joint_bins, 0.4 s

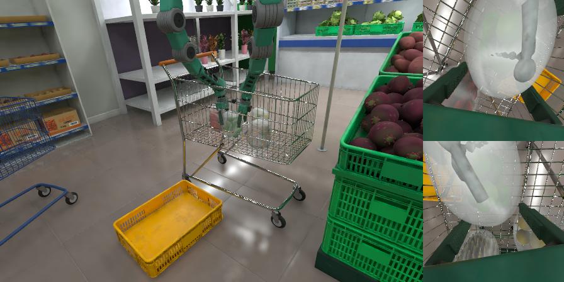R joints -37 5 16 31 27 -57 -51, 305 40 608, -2 17 -98, 99 10 0, 104. L joints -6 -14 24 45 32 -69 -66, 293 161 607, -7 -18 -98, -99 -10 9, 104. Torso joints 418. Base. Camera -1009 -610 1220, 73 51 -45, 54 -84 -7

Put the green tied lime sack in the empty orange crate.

122 142 119 118 126 136 130 254 119 133 126 123 128 133 134 254 128 128 128 128
